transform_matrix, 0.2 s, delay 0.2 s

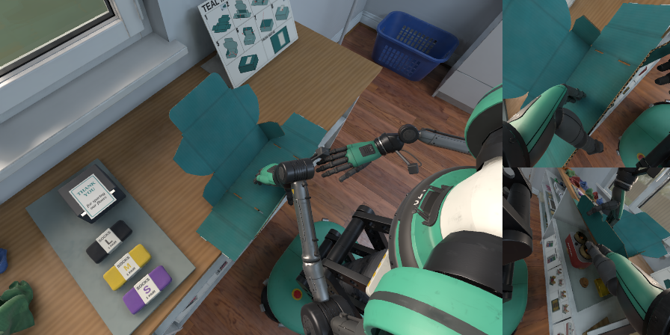R 237 -197 768, 12 15 -98, 60 78 20, 29, tips 56 104 74, 27 143 97, 4 154 102, -18 144 98, -40 123 85. L 362 17 814, -29 7 -95, -92 25 30, 96, tips 15 9 123, 21 -104 125, 4 -107 125, -13 -107 122, -28 -105 102. Base. Camera 248 317 1545, 27 -37 -89, -77 -64 3
right matrix: -0.792 0.598 0.120 0.237 0.610 0.777 0.154 -0.197 -0.002 0.195 -0.981 0.768; gripper: 0.029; thumb: 0.056 0.104 0.074; index: 0.027 0.143 0.097; middle: 0.004 0.154 0.102; ring: -0.018 0.144 0.098; little: -0.040 0.123 0.085
left matrix: -0.262 -0.921 -0.290 0.362 -0.965 0.252 0.072 0.017 0.007 0.298 -0.954 0.814; gripper: 0.096; thumb: 0.015 0.009 0.123; index: 0.021 -0.104 0.125; middle: 0.004 -0.107 0.125; ring: -0.013 -0.107 0.122; little: -0.028 -0.105 0.102
base: 0.000 0.000 0.000

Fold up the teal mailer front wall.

right matrix: -0.900 0.428 0.088 0.288 0.436 0.883 0.174 -0.244 -0.003 0.195 -0.981 0.767; gripper: 0.030; thumb: 0.055 0.104 0.074; middle: 0.004 0.153 0.102; ring: -0.018 0.145 0.098; little: -0.040 0.122 0.086
left matrix: -0.250 -0.905 -0.343 0.361 -0.968 0.237 0.080 0.021 0.008 0.352 -0.936 0.801; thumb: 0.015 0.008 0.123; index: 0.021 -0.106 0.124; middle: 0.002 -0.123 0.122; ring: -0.012 -0.107 0.122
